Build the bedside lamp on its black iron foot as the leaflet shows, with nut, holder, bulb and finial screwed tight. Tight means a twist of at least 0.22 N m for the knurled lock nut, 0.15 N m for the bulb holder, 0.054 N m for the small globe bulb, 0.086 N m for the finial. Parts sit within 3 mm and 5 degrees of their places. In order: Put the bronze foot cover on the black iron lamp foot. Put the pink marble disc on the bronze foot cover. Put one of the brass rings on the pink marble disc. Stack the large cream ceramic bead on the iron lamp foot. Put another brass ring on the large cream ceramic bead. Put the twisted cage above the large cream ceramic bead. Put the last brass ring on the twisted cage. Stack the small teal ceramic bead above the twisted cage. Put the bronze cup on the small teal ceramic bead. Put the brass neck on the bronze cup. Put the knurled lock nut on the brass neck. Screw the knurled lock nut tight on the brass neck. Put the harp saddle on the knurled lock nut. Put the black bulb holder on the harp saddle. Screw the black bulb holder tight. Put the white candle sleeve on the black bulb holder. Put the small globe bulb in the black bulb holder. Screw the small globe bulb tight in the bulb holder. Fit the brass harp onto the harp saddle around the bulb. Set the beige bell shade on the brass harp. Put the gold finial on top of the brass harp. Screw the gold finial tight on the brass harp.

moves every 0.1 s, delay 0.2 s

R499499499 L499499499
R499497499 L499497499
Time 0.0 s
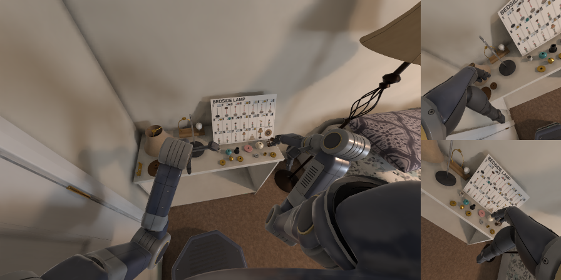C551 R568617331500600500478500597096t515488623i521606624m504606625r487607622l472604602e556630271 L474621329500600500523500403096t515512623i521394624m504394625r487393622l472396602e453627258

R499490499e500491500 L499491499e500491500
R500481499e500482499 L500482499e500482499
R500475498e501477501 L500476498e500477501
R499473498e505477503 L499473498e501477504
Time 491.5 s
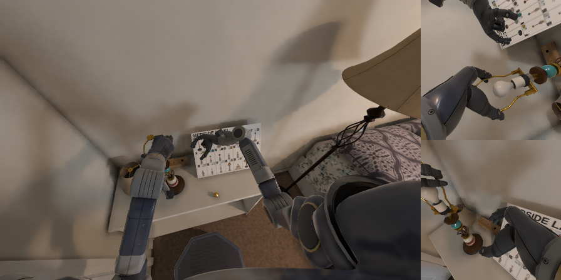C551 R482642352441571461446500584070t516504625i524589626m507589626r490541566l478539559e556627281 L443610335431548554437497422090t515506624i524398625m506405626r489457556l478458551e443632233

hold
L500502499
L500504499
L500505499
L500505499
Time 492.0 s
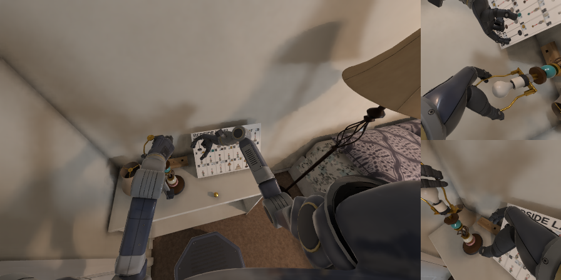C551 R482642352441571461446500584070t516504625i524589626m507589626r490541566l478539559e556627281 L443611335431548554437497422090t515506624i524398625m506405626r489457556l478458551e443632232

L500506499
L500505499
L500503499
L500502498
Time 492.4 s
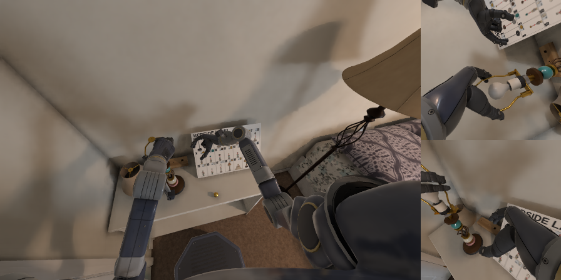C551 R482642352441571461446500584070t516504625i524589626m507589626r490541566l478539559e557627281 L443613335431548554437497422090t515506624i524398625m506405626r489457556l478458551e443632230

hold
hold
hold
Lt501494501i499504501m500501500
L500500499500499500500t501500500i500501500m500501500
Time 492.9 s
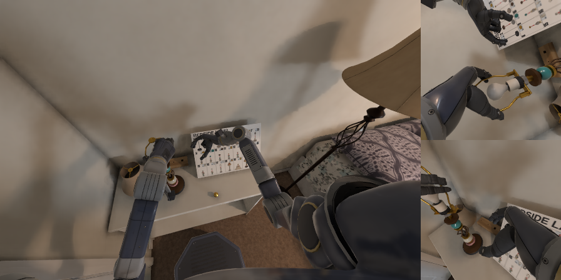C551 R482642352440571461446500584070t516504625i524589626m507589626r490541566l478539559e556627281 L443615335431548554437497422090t514506624i523398625m506405626r489457556l478458551e442632229

Lt500502500i500499500m500498500
L500500499500500500500t500503500i500498499m500497500
Lt500503499i500498499m500495500
L500499498t500503499m500491500r500501502l500501501
L505496495r500502506l501503503
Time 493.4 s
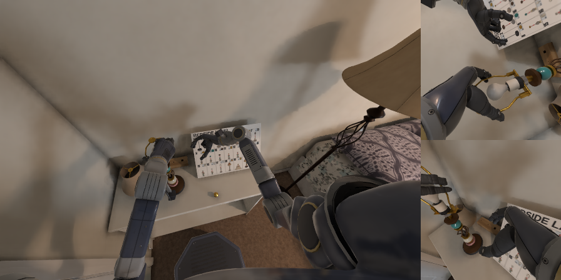C551 R482642352441571461446500584070t516504625i524589626m507589626r490541566l478539559e556627281 L443615335431548554438497422093t514508624i523396625m506404626r489457556l478458551e443632229

L510492491i500499500r500501504l501502505
L512489488499499499500t501501500m500498499r501502504
L512489487497497497500r500501505l500500502
L509488487495493493500l500499503
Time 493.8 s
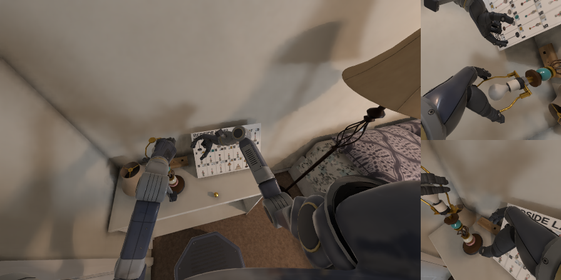C551 R482642352441571461446500584070t516504625i524589626m507589626r490541566l478539559e557627281 L445614334431548554438497422096t514511623i523395624m506395626r490459559l478461553e443632230

L505488488493490489500r500499503
L502490490492490488500r500500502l500500503
L501492491493492490500r500500501
L500495494496495494500r500500501
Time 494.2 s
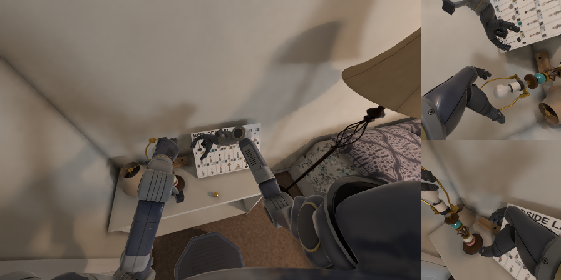C551 R482642352441571461446500584070t516504625i524589626m507589626r490541566l478539559e556627282 L449609329431556546443497418096t515512623i523394624m506394625r490460564l478460557e445632239

hold
hold
L500499499
hold
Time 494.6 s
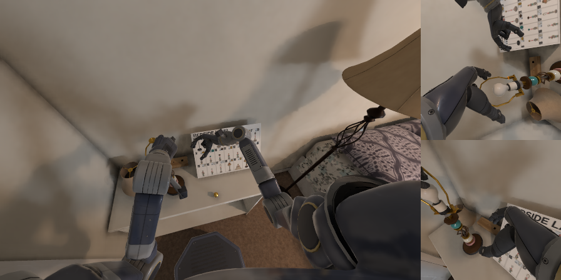C551 R482642352440571461446500584070t516504625i524589626m507589626r490541566l478539559e556627281 L449607325435568534451497413096t515512623i523394624m506394625r490460566l478461559e448631246

Lt500503499i500496498m500498499r500500501
Lt499511495i499488494m500491496r499498515l501501507
Lt498518489i498480487m499487492r497476541l500494529
Lt502520486i498481486m498481487r495436545l495461545
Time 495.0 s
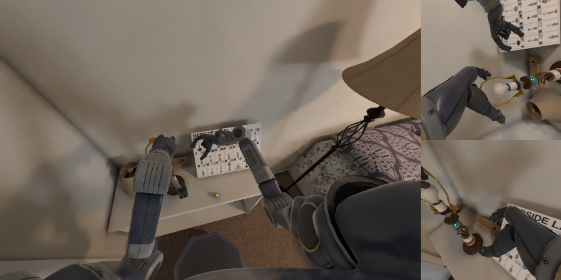C551 R482642352440571461446500584070t516504625i524589626m507589626r490541566l478539559e556627281 L450607325435568534451497413096t515513623i523394624m506393625r490460566l478461559e449631246

Lt503514488i499488489m498487490r497413521l489422524
Lt502508493i499494494m499489491r500432498l491421495
Lt498503497
Lt498501499r501490495
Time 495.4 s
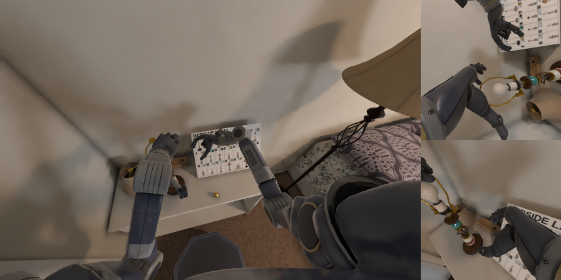C551 R482642352441571461446500584070t516504625i524589626m507589626r490541566l478539559e556627281 L450607325435568534451497413096t517535608i521372609m504374612r486389613l472406604e449631246

L499498499t499496503i500504504m500505504r501502503l503504504
L496491500500499499500t500489509i500512510m500512510r500510509l503508509
L492482501499497497500t500489509i500513510m500512510r500512510l502508509e512493522
L486471503498496495500t500490507i500507505m500505504r500505504l501503503e517486540
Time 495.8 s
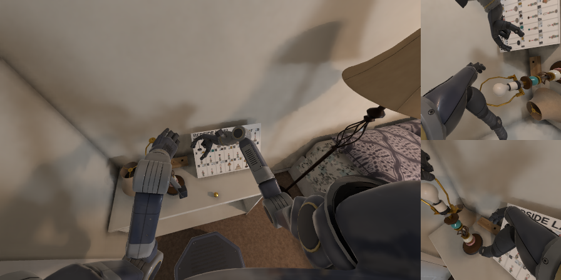C551 R482642352440571461446500584070t516504625i524589626m507589626r490541566l478539559e556627281 L449606326435568534451497413096t515535608i521372609m504373611r487372607l470379589e449631247

L481461506497495494500t500496503r500504503l500503502
L475457508496494492500t500497501i500505502m500503500
L470459509496492490500t500505496i500502501m500503502e516459559
L464471510496491488500t500501499e521460545
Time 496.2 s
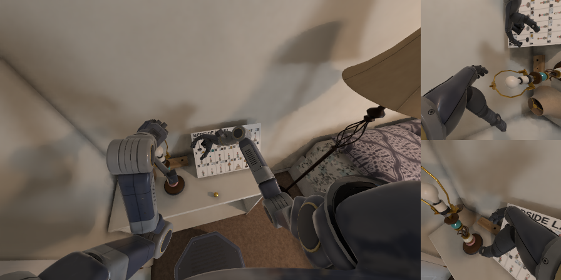C551 R482642352440571461446500584070t516504625i524589626m507589626r490541566l478539559e556627282 L442592328438574527457497410096t515523617i521382617m504380617r487381615l472387596e455624263

L462486510496490486500t500494503i500501501m499500500r500501500e521465532
L462506510496490487500t501480507i500509503m500504500e515478517
L463524510497491488500t500499501i500499500m500500501e503494504
L467537509498492489500t500505498i500497499m500499501l499497497e494509493
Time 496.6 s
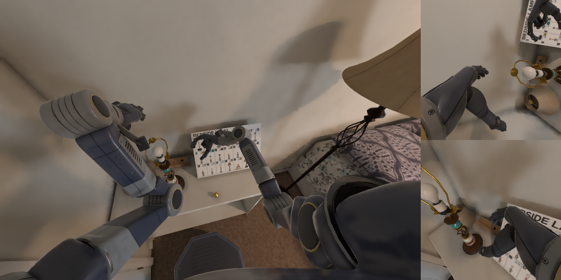C551 R482642352440571461446500584070t516504625i524589626m507589626r490541566l478539559e556627281 L427583332452586514470498405096t515521618i521385618m504384619r487383616l472389598e463608284

L471543507499493491500e491516487
L475545506499493492500
L477546506499494493500
L478547505499495493500
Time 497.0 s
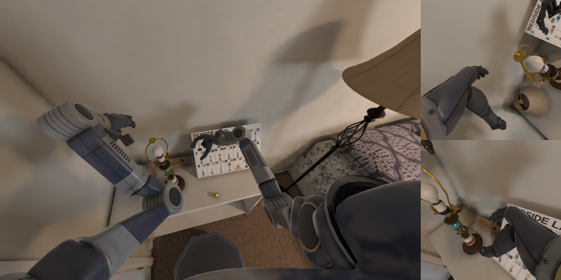C551 R482642352441571461446500584070t516504625i524589626m507589626r490541566l478539559e557627281 L414600336465594506480499402096t515522618i521384618m504383620r487383616l472389598e462609283

L478547505500494493500
L478546505500494493500
L477546505500495492500
L477546506501495492500
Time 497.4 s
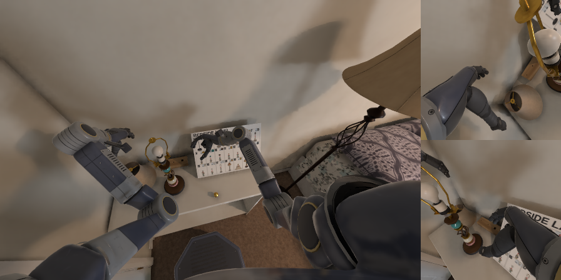C551 R482642352440571461446500584070t516504625i524589626m507589626r490541566l478539559e557627281 L406618339475597502488499401096t515523617i521384618m504383620r487383616l472389598e458616276

L478546505501494493500
L478547505500494493500
L478546505500495493500
L480545505501495493500
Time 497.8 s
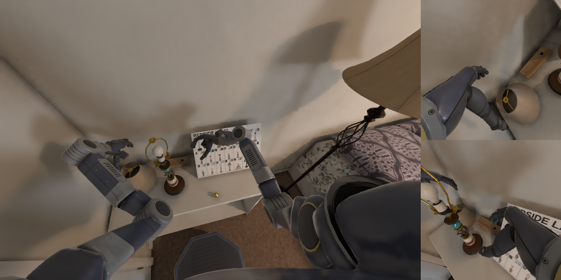C551 R482642352441571461446500584070t516504625i524589626m507589626r490541566l478539559e557627281 L397639342487599500496499400096t515523617i521384618m504383620r487383616l472389598e454619273

L482542504501496494500e489497505
L488535502501497496500
L495525501
L498514499
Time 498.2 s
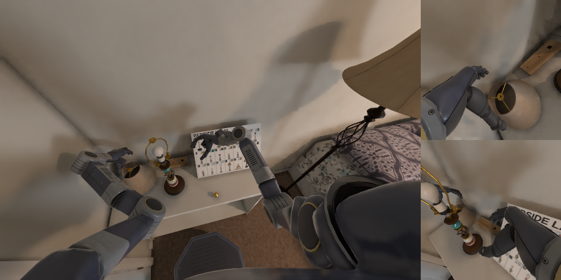C551 R482642352441571462446500584070t516504625i524589626m507589626r490541566l478539559e557627281 L388659344499600499504499400096t515523617i521384618m504383620r487383616l472389598e449619274

L500505499
hold
hold
hold
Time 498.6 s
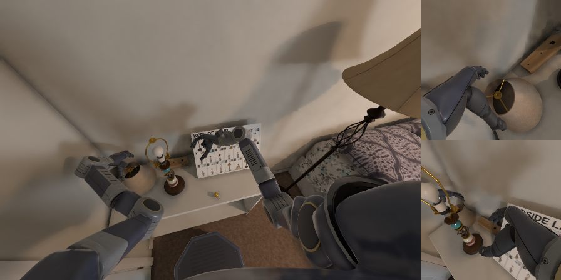C551 R482642352441571461446500584070t516504625i524589626m507589626r490541566l478539559e557627281 L387667344500600500505500400096t515523617i521384618m504383620r487383616l472389598e447619274

L501506500
L502513500
L501516499
L501516499
L500515499
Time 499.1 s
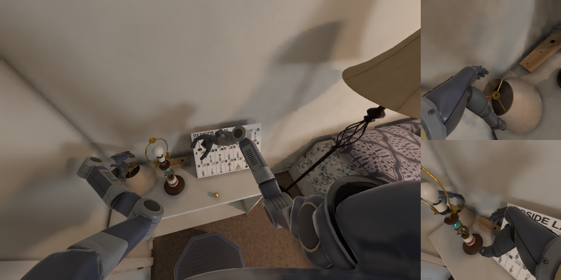C551 R482642352441571461446500584070t516504625i524589626m507589626r490541566l478539559e557627281 L387669345500600500505500400096t515523617i521384618m504383620r487383616l472389598e447620273

L500514499
L501509499
L501503499
hold
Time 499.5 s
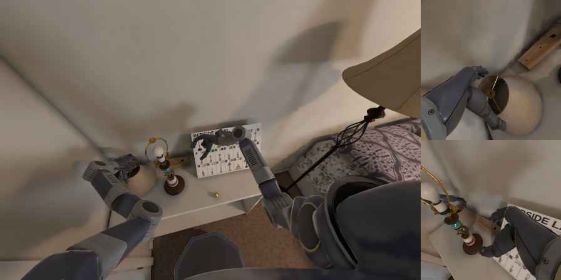C551 R482642352441571461446500584070t516504625i524589626m507589626r490541566l478539559e557627281 L387676345500600500505500400096t515523617i521384618m504383620r487383616l472389598e446620272

hold
hold
Lt500494503i500505503m500506503r500504503l500510506
hold
Li500506503m500506503r500505503
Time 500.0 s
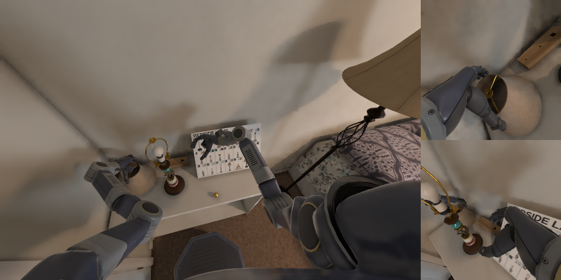C551 R482642352441571461446500584070t516504625i524589626m507589626r490541566l478539559e557627281 L387678345500600500505500400096t515523617i521384618m504383620r487383616l472389598e446621272

Li500505503m500505503r500505503l499505502
Lt500497502i500504503m500505503r500505503l499506503
Lt500497502i500504503m500505502r500505502l499505502
Lt500496502i500506502m500505500r500506501l500506502
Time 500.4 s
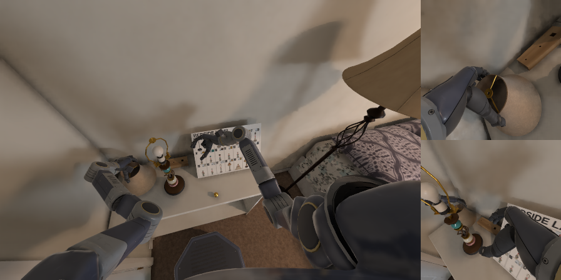C551 R482642352441571461446500584070t516504625i524589626m507589626r490541566l478539559e557627281 L387678345500600500505500400096t515517620i521390622m504390623r488389619l473403606e446621272

Lt500496502i500501501m500505500r500505501l500504501
Lt500495501i500501500m500501500r500505500l500490496
Lt500490503i500503501m500501501
Lt501488503i500506502
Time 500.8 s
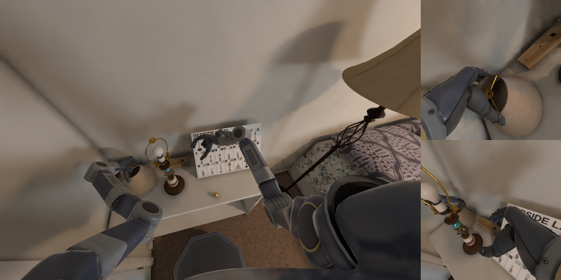C551 R482642352441571461446500584070t516504625i524589626m507589626r490541566l478539559e557627281 L387678345500600500505500400096t515516622i521394624m504394625r488396621l472411609e446621272

L500501498i500505502
hold
Lt501489504i500504501
hold
R500497499 L500500500
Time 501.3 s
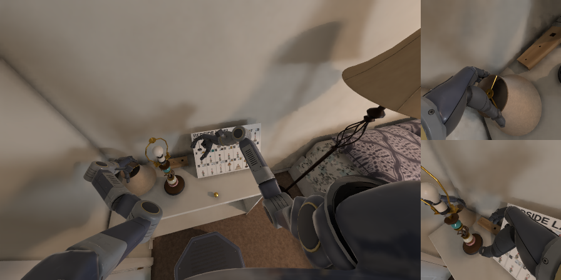C551 R482642352440571461446500584070t516504625i524589626m507589626r490541566l478539559e556627281 L387678345500600499505499400096t515516620i521392624m504393625r488399621l472400604e446621272

R500492499e500492501 L500494499e501491502
R500484499e500483501 L500485499e501482502
R500477499e500478502 L501476500e500478501
R501473498e500478503 L501472499e500478501
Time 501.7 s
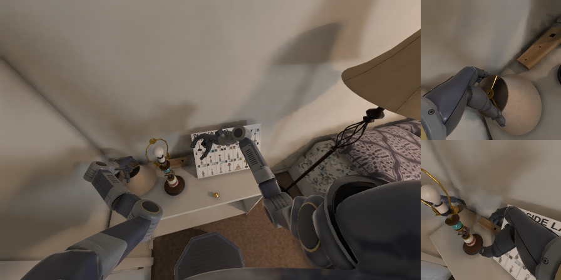C551 R482641352441571461446500584070t516504625i524589626m507589626r490541566l478539559e557628281 L387678345500600499505499400096t515516621i521392623m504393625r488399621l472400604e446621272

R501474498e501478503 L500473498e499479501
R500479499e500479502 L500478499e499479501
R500481499e500479502 L500481499e499479501
R500480499e500479501 L500480499e499479502
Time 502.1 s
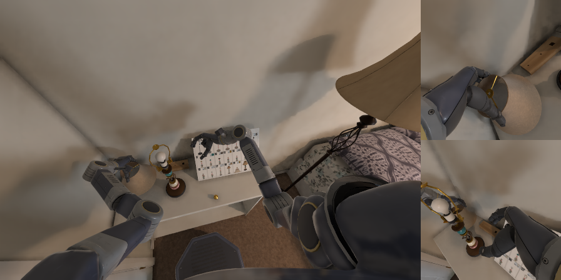C551 R482640352441571462446500584070t516504625i524589626m507589626r490541566l478539559e557628282 L387676345500600500505500400096t515516621i521392623m504393625r488399621l472400604e447621273

R500479499e500479501 L500479499e499479502
R500483499e500480501 L501482499e499479501
R501490498e500484500 L501489499e498483501
hold
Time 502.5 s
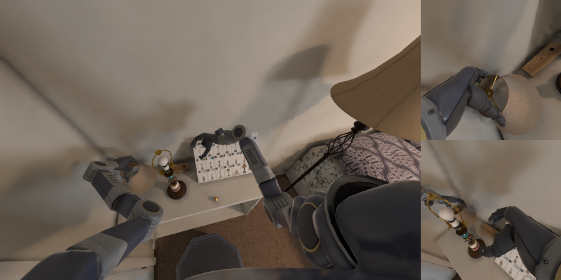C551 R482640352441571462446500584070t516504625i524589626m507589626r490541566l478539559e557628281 L387677345500600500505500400096t515516621i521392623m504393625r488399621l472400604e447621272

hold
Lt500489504
hold
hold
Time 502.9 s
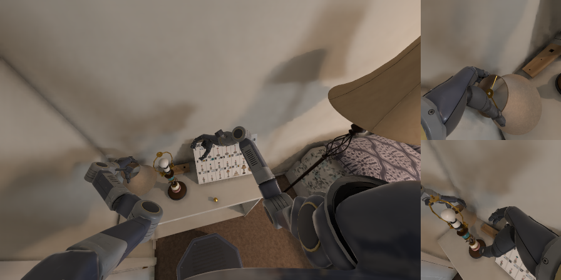C551 R482642352441571461446500584070t516504625i524589626m507589626r490541566l478539559e557627281 L387678345500600500505500400096t515516621i521392623m504393625r488399621l472400604e446620272

L502489499
L504479499500501500500
L505467499500502500500
L507457500500503500500
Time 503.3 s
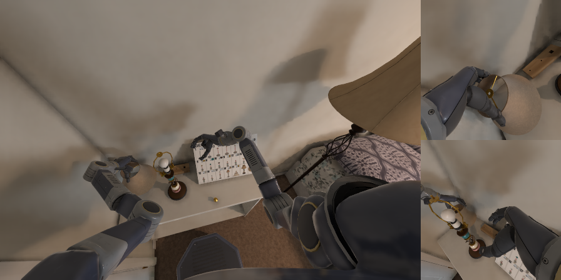C551 R482642352441571461446500584070t516504625i524589626m507589626r490541566l478539559e557627281 L388675345500600500505500400096t515516621i521392623m504393625r488399621l472400604e447620272

L508450500500504500500
L508448499500504499500e503490515
L509448500500503499500e502487517
L509448500500503500500e500486518
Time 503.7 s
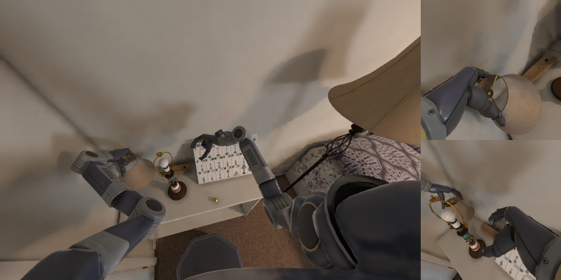C551 R482642352441571461446500584070t516504625i524589626m507589626r490541566l478539559e557627281 L390656345499600500500500400096t515516621i521392623m504393625r488399621l472400604e448619274

L508447499500504500500
L508448499500504499500
R500499499 L507448500499503499500
L508448500499503500500
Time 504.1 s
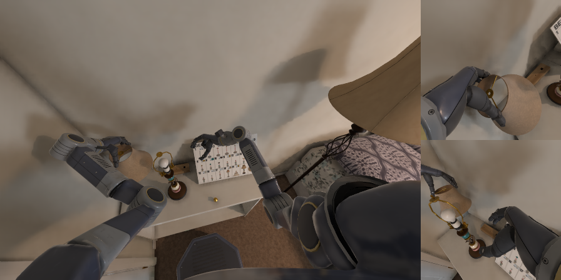C551 R482642352441571461446500584070t516504625i524589626m507589626r490541566l478539559e557627281 L394634345500600501494501400096t515516621i521392623m504393625r488399621l472400604e449614281

L508448499500504500500e496474522
L508448499500504500500
L509447500500504500500
L510448499500504500500
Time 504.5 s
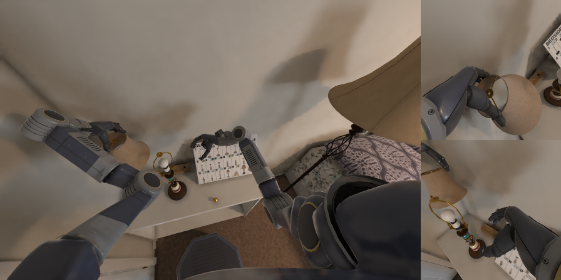C551 R482642352441571461446500584070t516504625i524589626m507589626r490541566l478539559e557627281 L398611345500600500489500401096t515516621i521392623m504393625r488399621l472400604e447605290

L512449498500504500500e501464521
L515450498500504500500e524444525
L521452497500505499500e540428522
L528455494500506499500i499504502m501501500e543430511
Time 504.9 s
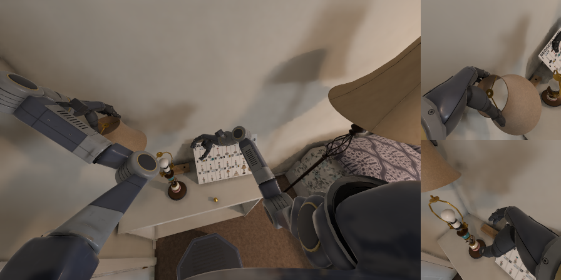C551 R482642352441571461446500584070t516504625i524589626m507589626r490541566l478539559e557627281 L402588345499600500483500401096t515516621i521392623m504393625r488399621l472400604e446591299

L536463491500507500500e544445499
L541473489499507501500e544457491
L545489488499507501500e548472483
L547503487500506500500t499491503i500505502m500504500r500502501e551481476
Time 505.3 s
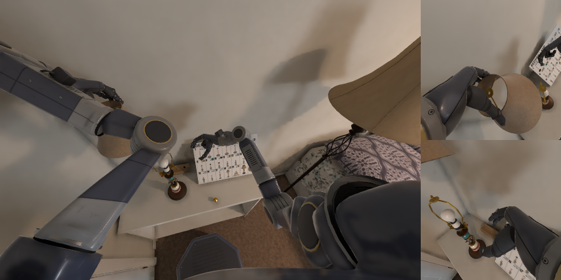C551 R482642352441571461446500584070t516504625i524589626m507589626r490541566l478539559e557627281 L413572343501600501475501403096t515515621i521392623m504392625r488398621l472400604e463563304

L546515486500505500500e551485470
L542523486500505500500e547489467
L533527489500504500500e536491470
L522529492500503500500e525492476
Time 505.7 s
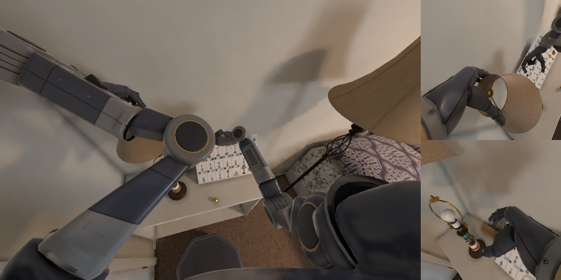C551 R482642352441570461446500584070t516504625i524589626m507589626r490541566l478539559e557627281 L435574338500600500466500406096t515515621i521391623m504392625r488398622l472400604e486553294

L511531495e514502486
L502531497e506511495
L498532499
L499532499
